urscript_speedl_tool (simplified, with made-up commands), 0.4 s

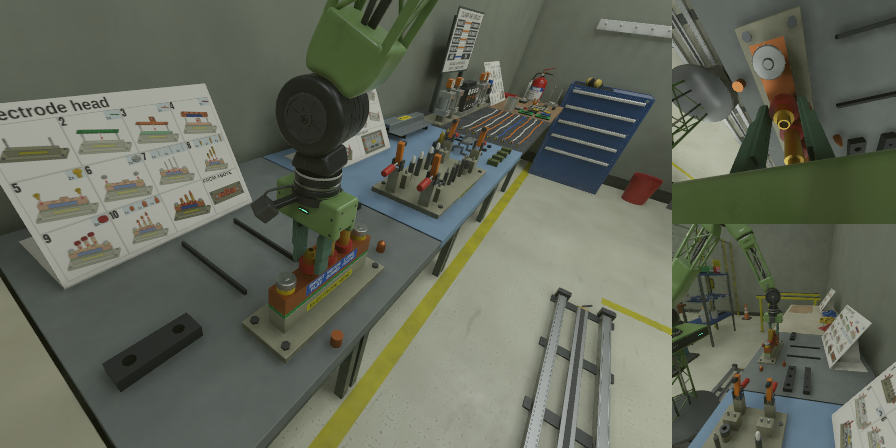R -2 343 394, 0 100 0, -79 0 61, 34. Base. Camera 446, 7 55 83, 99 -12 0

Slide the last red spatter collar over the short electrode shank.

speedl(in_tool([0.000, -0.001, 0.021, 0.00, 0.00, 0.00]), a=5)
rq_move(254)
set_base([0.000, 0.000, 0.000])
